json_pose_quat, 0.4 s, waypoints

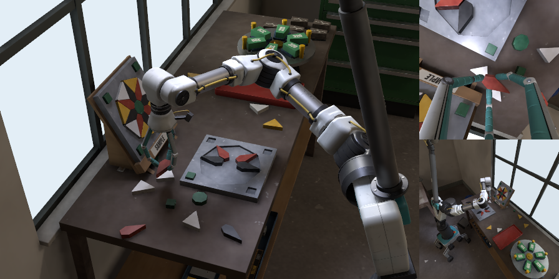R 684 -303 883, 0 0 -100, 36 93 0, 32, tips 0 -20 199, 20 13 200, -20 12 199. Base. Camera 485 983 1974, 4 -79 -61, -100 -4 -1
{"arm": {"position": [0.684, -0.303, 0.883], "rotation": [0.000, 0.181, 0.984, 0.001], "gripper": 0.032, "thumb": [0.000, -0.020, 0.199], "index": [0.020, 0.013, 0.200], "middle": [-0.020, 0.012, 0.199]}, "base": [0.000, 0.000, 0.000]}

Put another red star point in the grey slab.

{"arm": {"position": [0.684, -0.299, 0.883], "rotation": [0.002, 0.183, 0.983, -0.002], "gripper": 0.017, "thumb": [0.000, -0.014, 0.197], "index": [0.011, 0.007, 0.197], "middle": [-0.010, 0.007, 0.196]}, "base": [-0.025, 0.026, -0.088]}
